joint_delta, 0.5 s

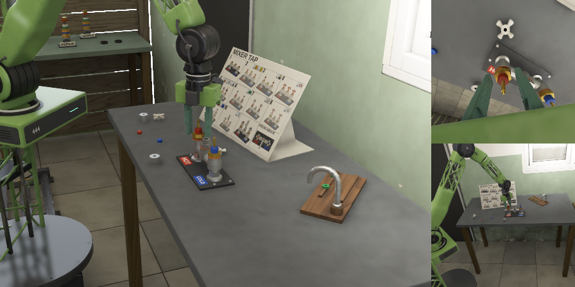R joints 8 34 114 -5 32 -91, 762 -114 80, 1 -4 -100, 100 -6 1, 44. Torso joints 563. Base. Camera 1260 -1302 616, -32 86 -40, 93 35 0

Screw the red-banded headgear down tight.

R508504496546510461500
